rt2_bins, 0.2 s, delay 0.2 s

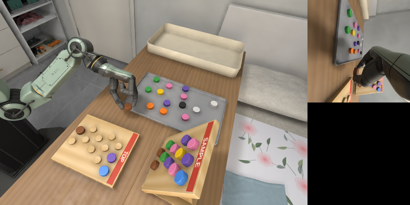R 537 245 76, 48 -58 -66, 79 61 5, 13, tips 20 34 148, 21 78 150, 9 54 75, -13 51 68. Base. Camera 768 -104 574, -21 61 -76, 92 39 5

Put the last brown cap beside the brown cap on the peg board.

0 109 98 127 128 128 108 255 128 128 128 128 128 128 128 128 128 128 128 128 128 128 128
